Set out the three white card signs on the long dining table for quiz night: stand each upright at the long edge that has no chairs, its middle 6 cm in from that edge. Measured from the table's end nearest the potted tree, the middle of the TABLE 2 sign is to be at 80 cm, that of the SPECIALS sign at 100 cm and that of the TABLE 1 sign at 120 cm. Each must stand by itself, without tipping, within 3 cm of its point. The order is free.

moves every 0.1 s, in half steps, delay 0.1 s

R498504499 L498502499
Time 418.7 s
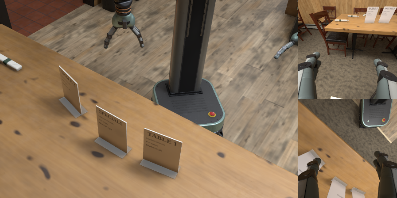C544 R478715554500600500599500515126t500425646i512574647m488574647e444650625 L668741566459547422413505548126t500575645i512426647m488426647e679682683

R501502502 L498500501
R501502498499500496500
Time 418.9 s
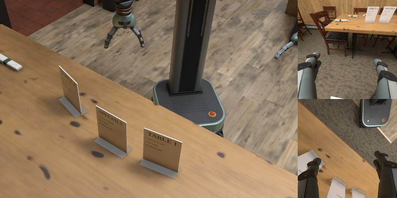C544 R479715554500600500599500515126t500425646i512574647m488574647e445650626 L668742566459547422413505548126t500575645i512426647m488426647e680682684

R506506490497500490500 L492500494
R515508487498498486500 L494502493
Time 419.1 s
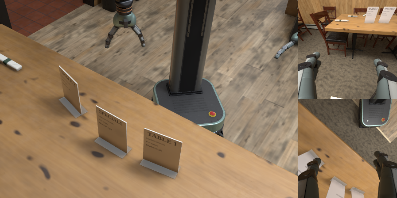C544 R480714554501600500599499515126t500425646i512574647m488574647e445650626 L668741566459546421413505548126t500575645i512426647m488426647e680682684

R528508488497498482500
R540506487493500477500
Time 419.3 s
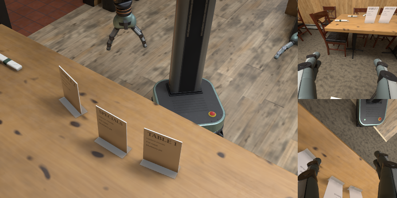C544 R482715552507600499598493516126t500425646i512574647m488574647e445651626 L667741565459547421413505548126t500575645i512426647m488426647e679683683

R549502484492502471500
R557498480490502465500 L498502501
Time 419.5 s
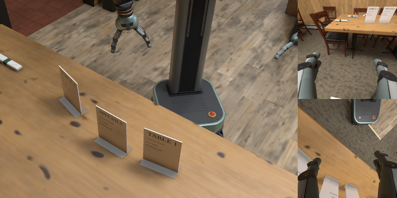C544 R487715550517599496597484516126t500425646i512574647m488574647e446652626 L668741565459547421413505548126t500575645i512426647m488426647e679683683

R561494474487502462500
R567488466486506458500 L498502499
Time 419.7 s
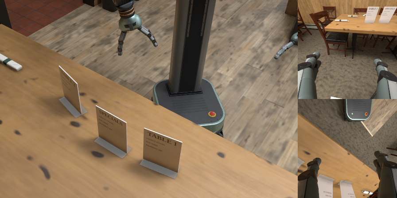C544 R494714548530595492595472516126t500425646i512574647m488574647e446653626 L668741566459547422413505548126t500575645i512426647m488426647e679683683

R566478461485508454500
R564468455482512451500
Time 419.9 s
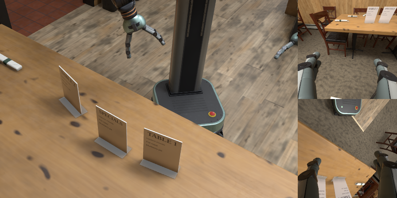C544 R500713545540591487591462516126t500425646i512574647m488574647e447655626 L668741566459547422413505548126t500575645i512426647m488426647e679683683

R560460448479516450500
R552452442479520448500
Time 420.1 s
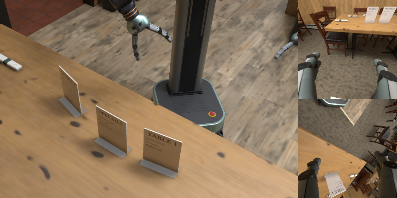C544 R510708539559578478581443515126t500425646i512574647m488574647e448657626 L668741566459547422413505548126t500575645i512426647m488426647e679683683

R539442433478526446500
R523436427478532446500
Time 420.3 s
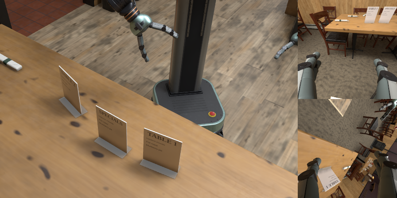C544 R516701532570563467570430514126t500425646i512574647m488574647e449659627 L668742566459547422413505548126t500575645i512426647m488426647e679683683

R505434422478538446500
R483436418481544447500
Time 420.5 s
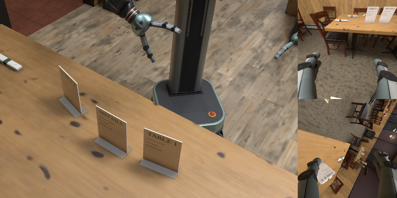C544 R518693524576545453556418512126t500425646i512574647m488574647e450661627 L668742566459547422413505548126t500575645i512426647m488426647e679683683

R460436411483550449500
R437440410484550452500
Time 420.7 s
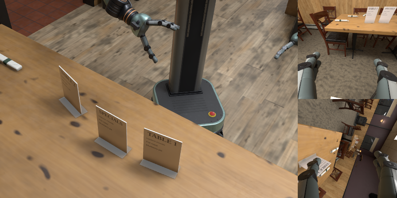C544 R515686514574527438541409509126t500425646i512574647m488574647e452664627 L668742566459547422413505548126t500575645i512426647m488426647e679683683

R417442405485552454500
R402454409490552459500
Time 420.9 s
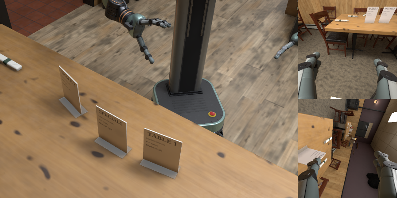C544 R510680506567514427529405508126t500425646i512574647m488574647e454666626 L668742566459547422413505548126t500575645i512426647m488426647e679682683

R394468418493552462500
R388482428498552463500
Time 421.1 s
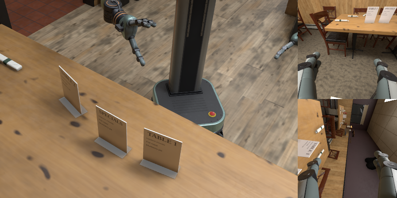C544 R496673494548500412513401507126t500425646i512574647m488574647e456669624 L668742566459547422413505548126t500575645i512426647m488426647e679682683

R386500437504552462500
R389518446511550464500
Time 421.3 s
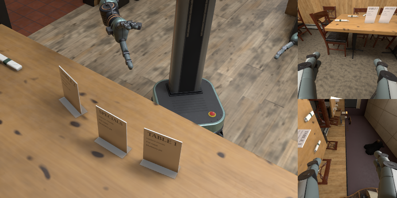C544 R484671486530494405500400506126t500425646i512574647m488574647e458671621 L668742566459547422413505548126t500575645i512426647m488426647e679683683

R398536454517546464500
R412550462521542465500
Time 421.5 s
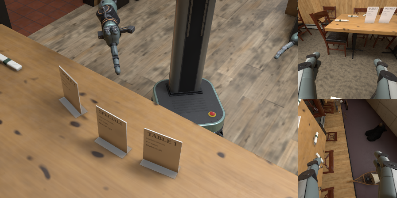C544 R472673481512496401487401502126t500425646i512574647m488574647e461673618 L668742566459547422413505548126t500575645i512426647m488426647e679683683

R424562467525538464500
R445570474528530465500
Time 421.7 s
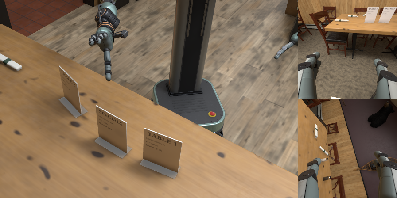C544 R462679477497504400473404497126t500425646i512574647m488574647e464675616 L668742566459547422413505548126t500575645i512426647m488426647e679683683

R462576482529524465500
R477578486531520464500
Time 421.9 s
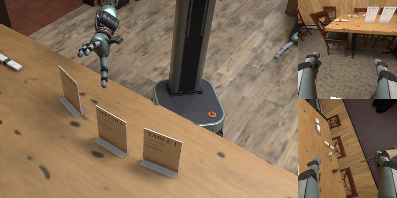C544 R457687475488516402460409491126t500425646i512574647m488574647e467676612 L668742566459547422413505548126t500575645i512426647m488426647e679683683

R495576489530514467500
R510572493529508469500
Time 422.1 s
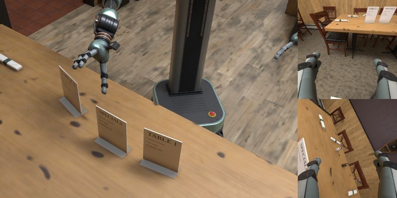C544 R455695474484529405448416484126t500425646i512574647m488574647e469677609 L668742566459547422413505548126t500575645i512426647m488426647e679683683

R520568496529502469500
R529560498527500470500
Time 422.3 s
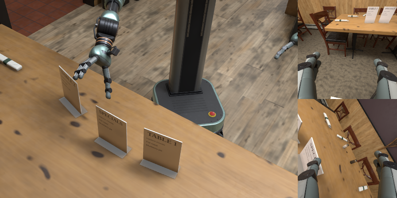C544 R457703474486540409438425476126t500425646i512574647m488574647e472677606 L668742566459547422413505548126t500575645i512426647m488426647e679683683

R535552498523496471500
R539546499520494474500
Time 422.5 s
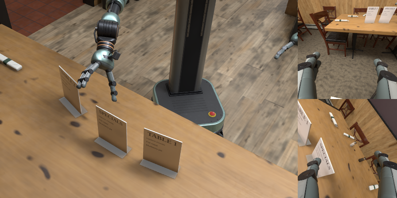C544 R461709474492550414430435469126t500425646i512574647m488574647e474677603 L668742566459547422413505548126t500575645i512426647m488426647e679683683

R539538499518494476500
R539528499515494479500
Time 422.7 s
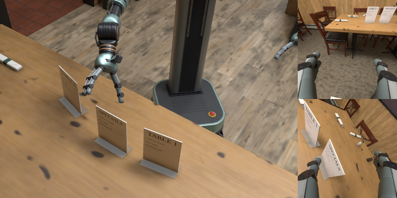C544 R466714474499556417425444464126t500425646i512574647m488574647e476678601 L668742566459547422413505548126t500575645i512426647m488426647e679683683

R535524500512492482500
R529518500510492485500
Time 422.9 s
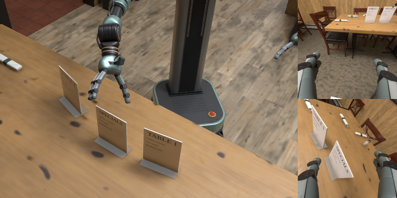C544 R471716474505560420422452459126t500425646i512574647m488574647e478677599 L668742566459547422413505548126t500575645i512426647m488426647e679683683

R525514499509494487500
R516510499506496492500
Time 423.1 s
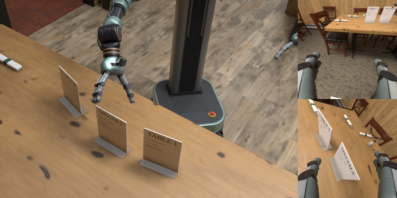C544 R474718475511562423421458455126t500425646i512574647m488574647e479677598 L668742566459547422413505548126t500575645i512426647m488426647e679683683

R510508499503498495500
hold
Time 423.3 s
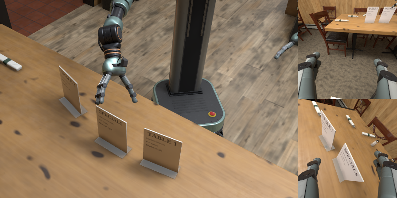C544 R476718475513563424421461454126t500425646i512574647m488574647e479677597 L668742566459547422413505548126t500575645i512426647m488426647e679683683

hold
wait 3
R495506497
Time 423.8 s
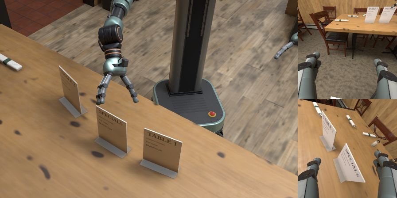C544 R476719475514563424420461453126t500425646i512574647m488574647e480677597 L668742566459547422413505548126t500575645i512426647m488426647e679683683

R495508497
R495506497
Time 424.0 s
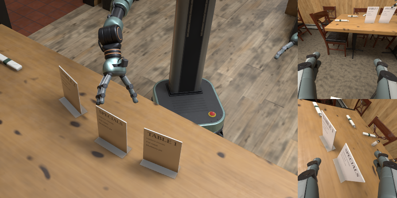C544 R476719475514563424420461454126t500425646i512574647m488574647e480677597 L668742566459547422413505548126t500575645i512426647m488426647e679683683

hold
hold
hold
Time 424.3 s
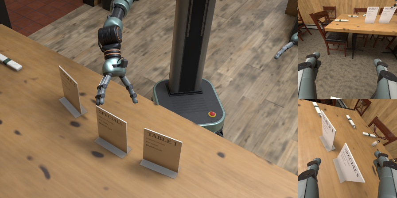C544 R476719475514563424420461454126t500425646i512574647m488574647e480677597 L668742566459547422413505548126t500575645i512426647m488426647e679683683

Rt500499498i500498499m500498499
Rt500506502i500489503m500489503
Rt500528508i500488503m500488503
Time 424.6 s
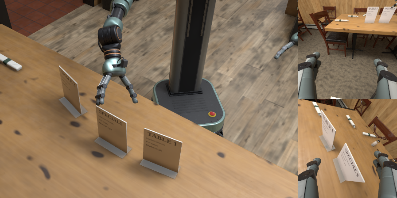C544 R476719475514563424420461454126t500425645i512572647m488572647e480677597 L668742566459547422413505548126t500575645i512426647m488426647e679683683

Ri500487503m500487503
Rt500528505i500490501m500490501
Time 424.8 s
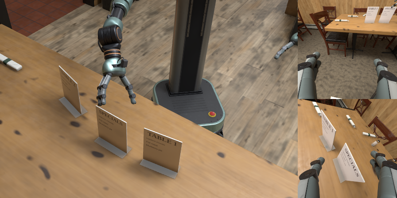C544 R476719475514563424420461453107t500440650i512564649m488564649e480677597 L668742566459547422413505548126t500575645i512426647m488426647e679683683

Rt500528502i500492500m500492500
Rt500528500i500493500m500493500
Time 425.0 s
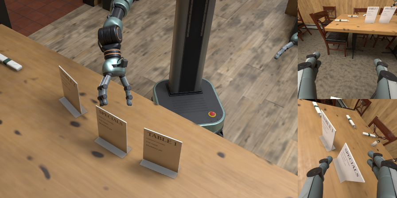C544 R476719475514563424420461453085t500456653i512557650m488557650e480677597 L668742566459547422413505548126t500575645i512426647m488426647e679683683

Rt500526497i500493499m500493499
Rt500519496i500493499m500493499
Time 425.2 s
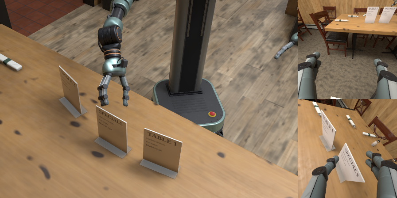C544 R476719475514563424420461453068t500470654i512554650m488554650e480677597 L668742566459547422413505548126t500575645i512426647m488426647e679683683

Rt500514495i500493499m500493499
Rt500512493i500493498m500493498
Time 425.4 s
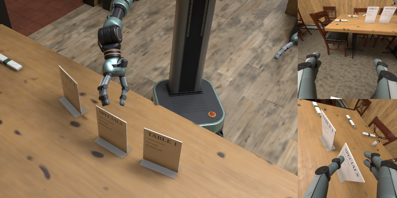C544 R476719475514563424420461453046t500486651i512548649m488548649e480677597 L668742566459547422413505548126t500575645i512426647m488426647e679683683

Rt500511492i500494498m500494498
Rt500510492
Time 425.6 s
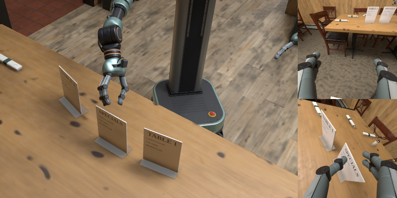C544 R476719475514563424420461453034t500493647i512544648m488544648e480677597 L668742566459547422413505548126t500575645i512426647m488426647e679683683

Ri500498499m500498499
hold
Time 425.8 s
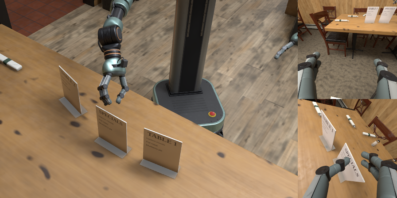C544 R476719475514563424420461453027t500498643i512542647m488542647e480677597 L668742566459547422413505548126t500575645i512426647m488426647e679683683

hold
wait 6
R495524489500498500500
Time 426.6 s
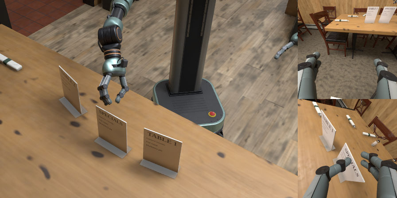C544 R476719475514563424420461453023t500501640i512541646m488541646e480677597 L668742566459547422413505548126t500575645i512426647m488426647e679683683

R492542479500496500500
R489554474
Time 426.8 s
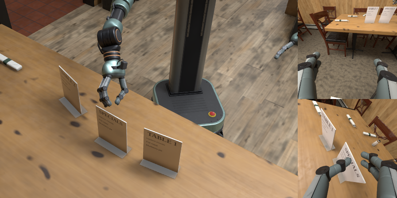C544 R476722474514563424421461453023t500501640i512541646m488541646e480677596 L668741566459547421413505548126t500575645i512426647m488426647e679683683

R486556473502498499500
R485546477502498499500
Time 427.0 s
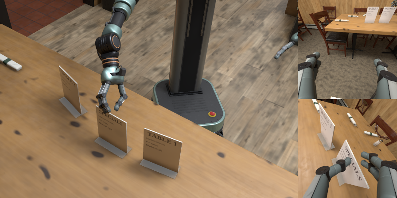C544 R474728471515564424421461452023t500501640i512541646m488541646e483675591 L668742566459547422413505548126t500575645i512426647m488426647e679683683

R489532484
R494520493500500500500
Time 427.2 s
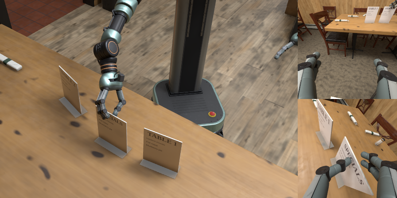C544 R473731469516564425422462451023t500501640i512541646m488541646e486671585 L668742565459547422413505548126t500575645i512426647m488426647e679683683

hold
R495506497
